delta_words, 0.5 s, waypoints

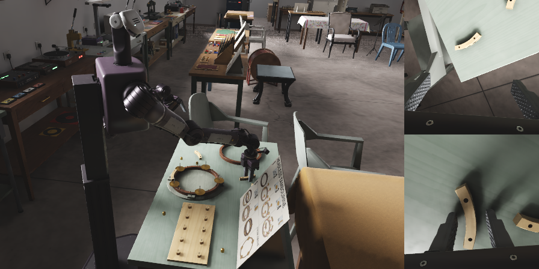R 274 958 1422, 0 100 0, 37 0 -93, 38. L -114 779 1763, 37 88 29, -58 47 -67, 110. Base. Camera 973, 2 45 89, 100 -3 0

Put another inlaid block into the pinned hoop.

R right 0 tipaway 0 close 38 L right 0 B500500500
